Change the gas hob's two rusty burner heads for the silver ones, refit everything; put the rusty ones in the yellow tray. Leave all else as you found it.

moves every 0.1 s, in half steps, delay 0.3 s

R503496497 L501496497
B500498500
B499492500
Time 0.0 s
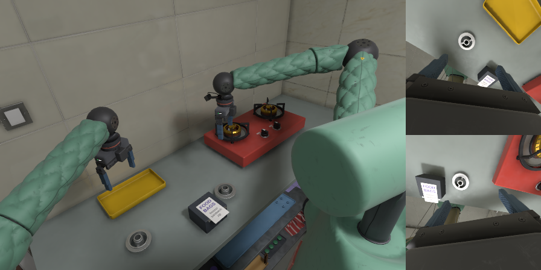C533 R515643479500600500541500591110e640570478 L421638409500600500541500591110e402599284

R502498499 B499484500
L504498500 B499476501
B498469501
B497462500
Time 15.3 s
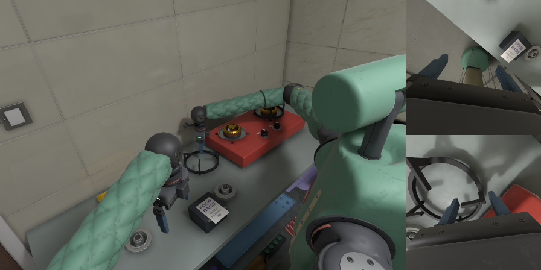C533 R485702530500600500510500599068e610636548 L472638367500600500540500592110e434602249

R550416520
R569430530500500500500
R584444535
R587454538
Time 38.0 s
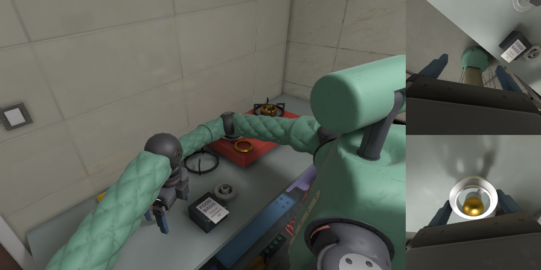C533 R441696425499600500549501587099e527653518 L472638366500600500540500592110e434602249

R565478589500490500500e589480550
R565478589500490500500e592480547
R564478587499492498500e589480539
R563478589499492498500e592478536
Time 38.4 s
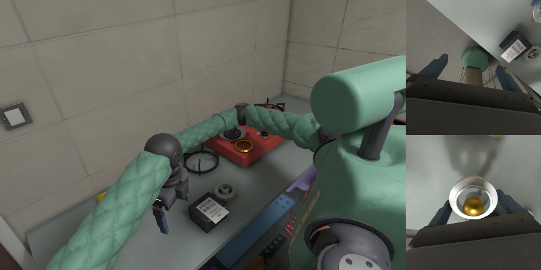C533 R452693442500600500544500590099e545649531 L472638366500600500540500592110e434602249

R563478588500490500500e593476531
R562478586502490499500e591478528
R564476587502490499500e595474524
R562476586500492500500
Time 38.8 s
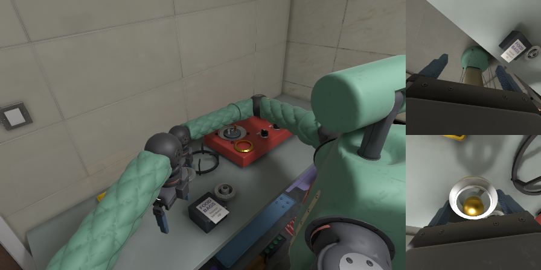C533 R468688464500600499537501593099e568643541 L472638367500600500540500592110e434602249

R563476588500492500500
R564478587500490500500
R562478586502490499500
R561476584502492499500
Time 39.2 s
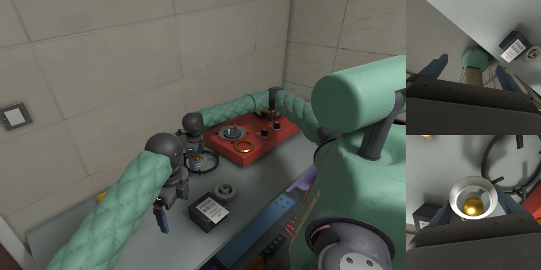C533 R481684483500600499530501595099e590637547 L472638367500600500540500592110e434602249

R561476582500492500500
R562476586500490500500
R564476585500490500500
R564478585502490499500
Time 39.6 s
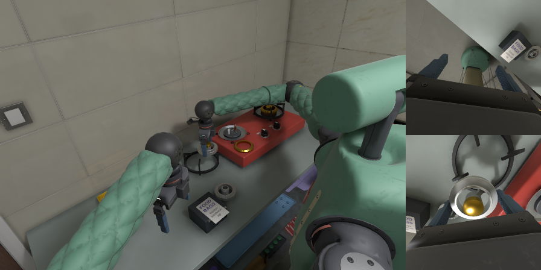C533 R495680502500600500523500597099e612632548 L472638367500600500540500592110e434602249

R563478588502490499500
R562480586500490500500
R561482584500492500500
R560484580502492499500
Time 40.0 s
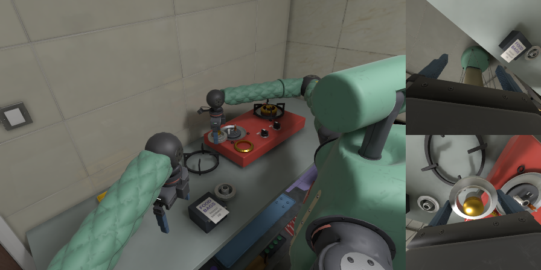C533 R508676521500600500515500599099e632626546 L472638367500600500540500592110e434603249

R552490570502492499500
R543498559500494500500
R533506543500496500500
R521510526
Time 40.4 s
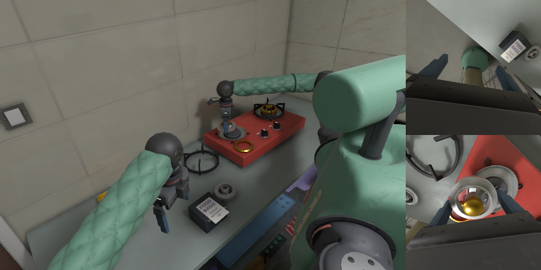C533 R521673540500600499509501600099e648620543 L472638367500600500540500592110e434603249

R511512511502498499500
R505506502
hold
R501496497
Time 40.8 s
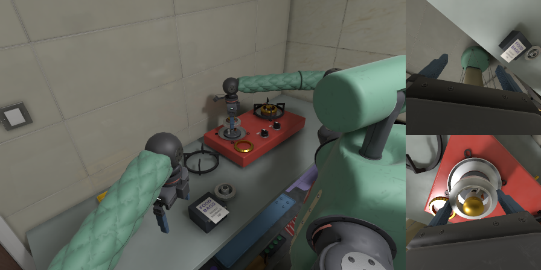C533 R528675550500600499505501600099e654618540 L472638367500600500540500592110e434603248

hold
hold
hold
hold
hold
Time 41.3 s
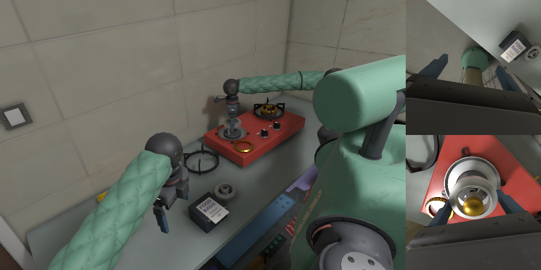C533 R529677551500600500505500600099e655618540 L472638367500600500540500592110e434603248

R500494494
R499494492
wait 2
R499512498
R500528500
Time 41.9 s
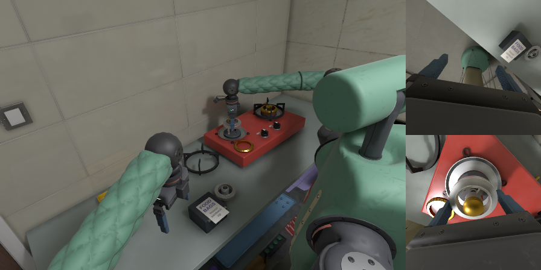C533 R528677550500600500505500600099e654618540 L472638367500600500540500592110e434603249

R502536499
R501536497
R501528497
R501520497
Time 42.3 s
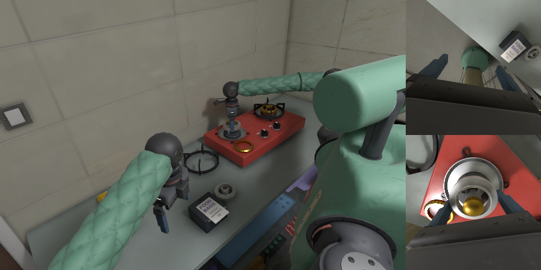C533 R528681551500600500505500600099e654618540 L472638367500600500540500592110e434603249

R501514497
R501510497
hold
hold
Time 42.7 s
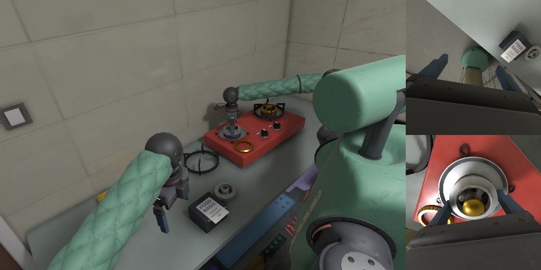C533 R528688551500600500505500600099e654619541 L472638367500600500540500592110e434603249

hold
R501500497500500500511
hold
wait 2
R501496497
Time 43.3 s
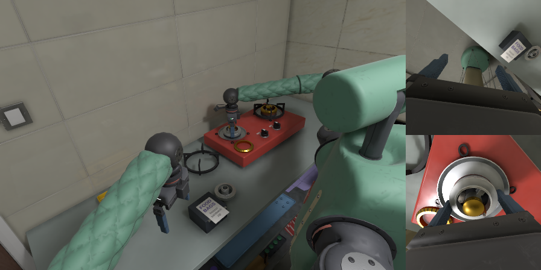C533 R528689551500600500505500600099e653619541 L472638367500600500540500592110e434603249

hold
R501480497
R501456497
R505434490500502500500
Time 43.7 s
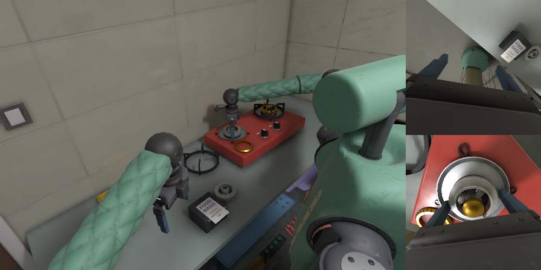C533 R528690551500600500505500600110e653619541 L472638367500600500540500592110e434603249

R509422473500504500500
R518434451500512500500
R527462424500524500500
R532488409500530500500
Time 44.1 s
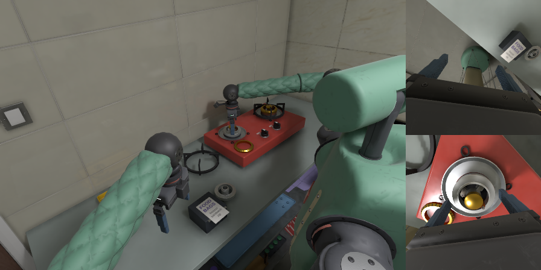C533 R528684550500600500505500600110e654618540 L472638367500600500540500592110e434603249

R534500408500530500500e519498493
R530508414500530500500e516502496
R525516429500528500500
R520524445498520501500
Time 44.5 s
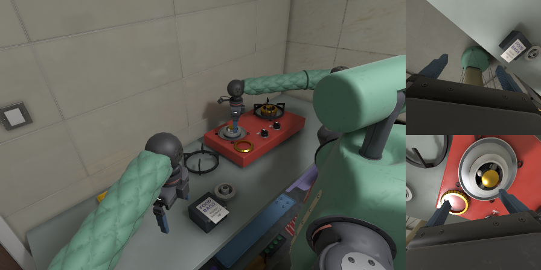C533 R534674536500600500520500598110e660615538 L472638367500600500540500592110e434603249

R516536458
R509532473500502500500
R505522485
R502510495
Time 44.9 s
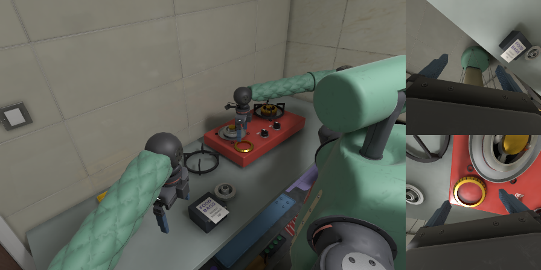C533 R539678520500600500539500592110e664614536 L472638367500600500540500592110e434603249

hold
hold
hold
R499518498
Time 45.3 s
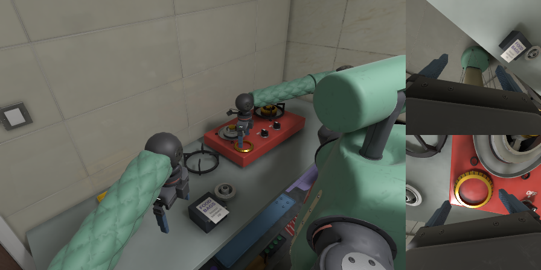C533 R540683517500600500540500592110e664614536 L472638367500600500540500592110e434603249

R499540498
R501542497
R502532499
R501514497
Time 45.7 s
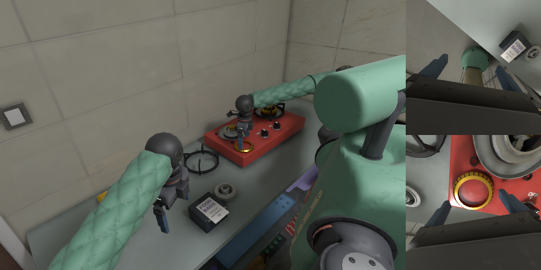C533 R540686517500600500540500592110e664614536 L472638367500600500540500592110e434603249

hold
hold
R501496497500500500460
R499498498500500500460
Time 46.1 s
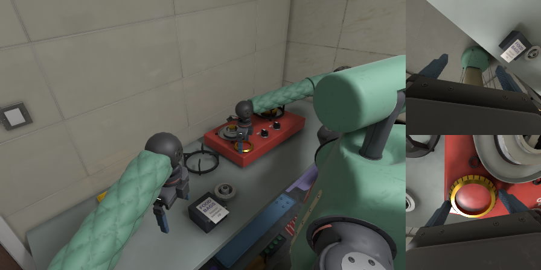C533 R540693517500600500540500592110e663615537 L472638367500600500540500592110e434603249

R499498498500500500460
R501498497500500500490
R501494497500500500490
R501470497500500500490
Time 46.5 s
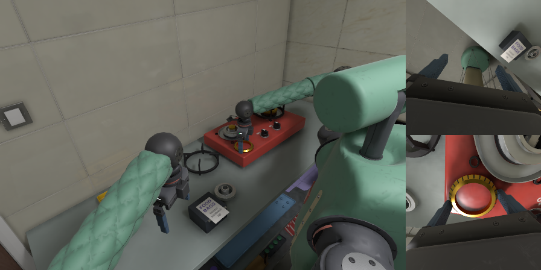C533 R540693517500600500540500592104e663615537 L472638367500600500540500592110e434603249

R500442500
R496422512500498500500
R491416527500494500500
R480432555500484500500
R473458576500476500500
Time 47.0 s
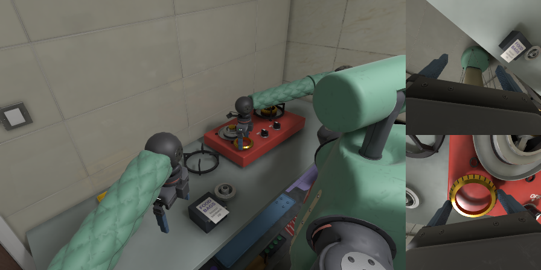C533 R540687517500600500540500592104e664614536 L472638367500600500540500592110e434603249

R468478587500474500500
R470488586502476499500
R473494576502476499500
R477498560503478501500
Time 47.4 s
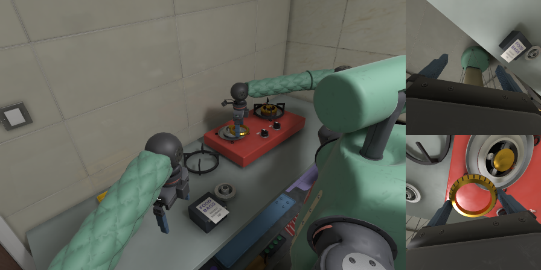C533 R535674531500600499527501596104e662614537 L472638367500600500540500592110e434603249

R484504544503486501500
R490510531
R494512517500498500500
R498510507
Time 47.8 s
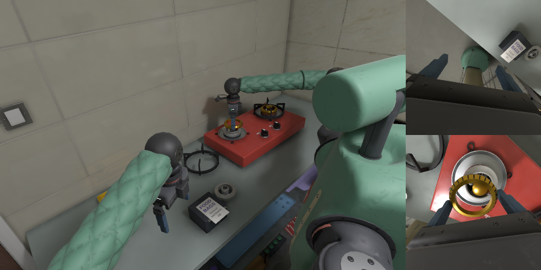C533 R529674547500600500511500599104e656617540 L472638367500600500540500592110e434603249

hold
R501498497
hold
hold
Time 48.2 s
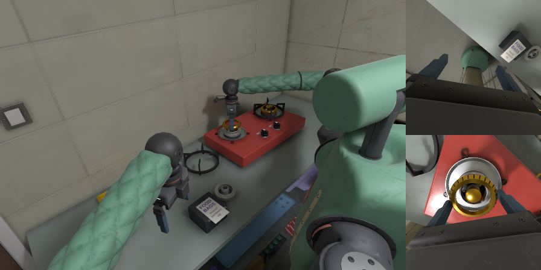C533 R528677551501600499509501600104e654618540 L472638367500600500540500592110e434603248

hold
R501510497
R503526497503500501500
R503526497
R504518499
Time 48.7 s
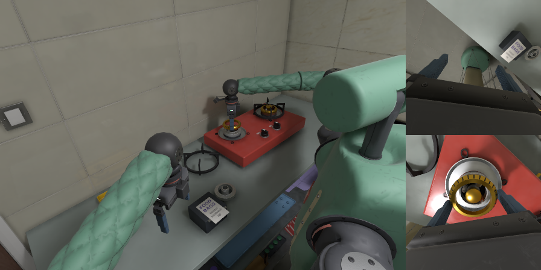C533 R528677551501600500509500600104e654618540 L472638367500600500540500592110e434603248

R501514497
R501510497
R501502497
hold
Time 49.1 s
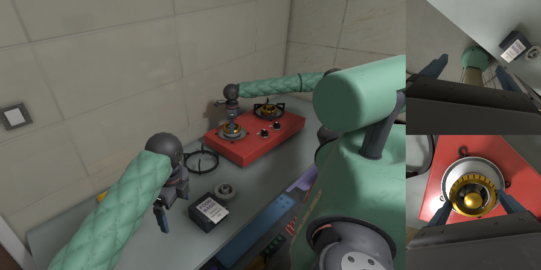C533 R528684551500600501509499600104e654618540 L472638367500600500540500592110e434603248

hold
hold
R501498497500502500510
hold
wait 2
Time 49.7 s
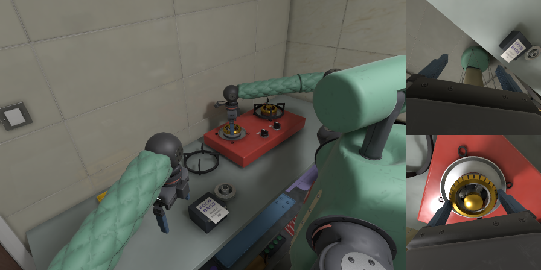C533 R528685551500600500509500600104e654618540 L472638367500600500540500592110e434603249

R501492497
R501470497
R496446495500500500460
R475438486500500500460
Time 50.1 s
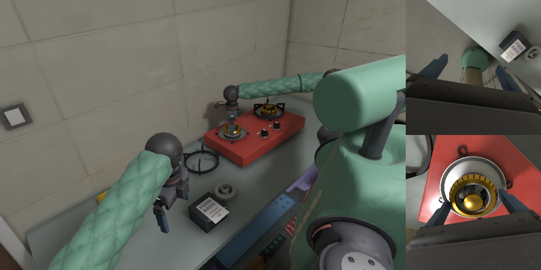C533 R528685551500600500510500599110e654618540 L472638367500600500540500592110e434603249

R450446474500500500460
R425468464500500500479e416524527 Le498504505
R414490459e407526526
R404502455
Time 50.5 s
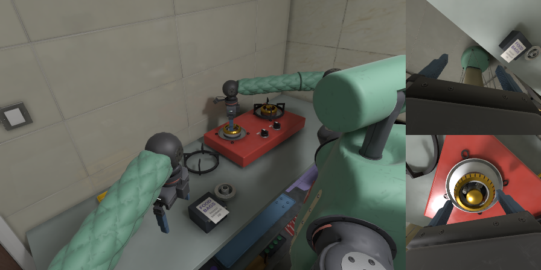C533 R526677550500600500510500599089e653618541 L472638367500600500540500592110e434603248

R407512451
R421524459
R423536460
R434542465
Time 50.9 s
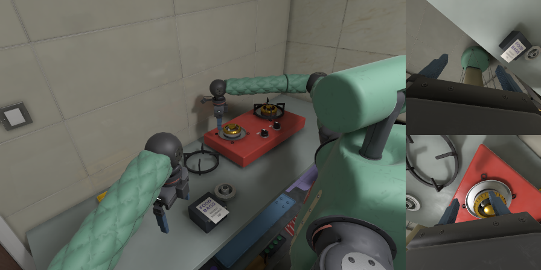C533 R508674542500600500510500599068e635624546 L472638367500600500540500592110e434603249

R445540472
R458540479
R470540483
R488528490
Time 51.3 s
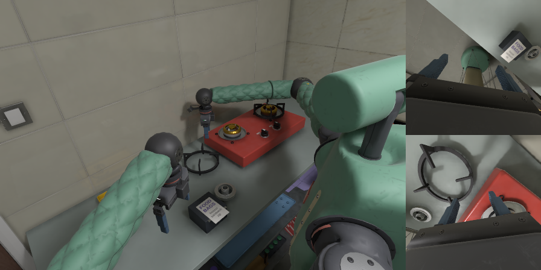C533 R492681534500600500510500599068e618630548 L472638367500600500540500592110e434602249

R498516494
R501504497
hold
hold
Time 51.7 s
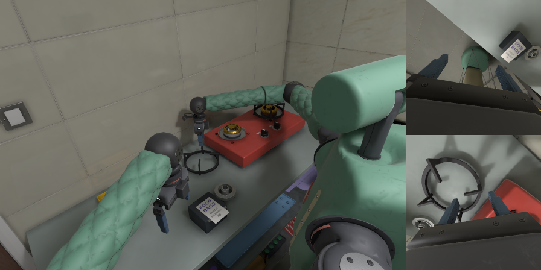C533 R485690530500600500510500599068e610634548 L472638367500600500540500592110e434602249

R499522498
R499546496e485510499
R500552496e487514499
R499536498
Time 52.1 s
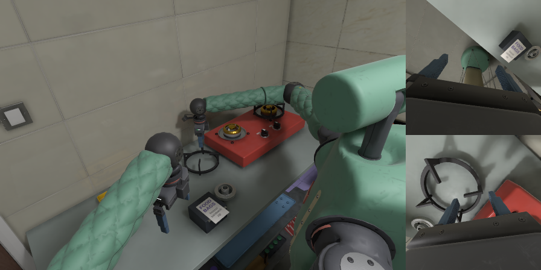C533 R485691530500600500510500599068e610634548 L472638367500600500540500592110e434602249

R501518497
R501502497
hold
R501496497502500499460
